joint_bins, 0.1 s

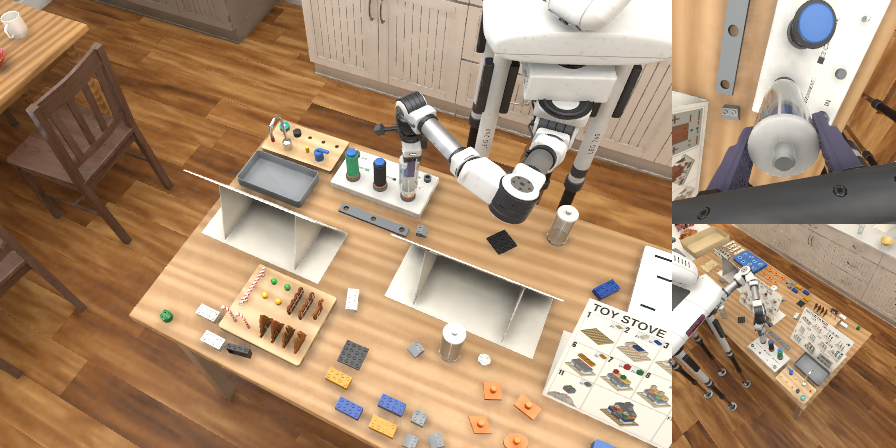R joints 18 105 80 125 72 89 -63, 291 -378 1023, 0 1 -100, -98 -17 0, 55. Torso joints 661. Base. Camera 1329 -351 2249, -55 -14 -82, -14 99 -8

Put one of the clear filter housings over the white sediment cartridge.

129 125 130 129 132 128 127 105 129 128 128 128
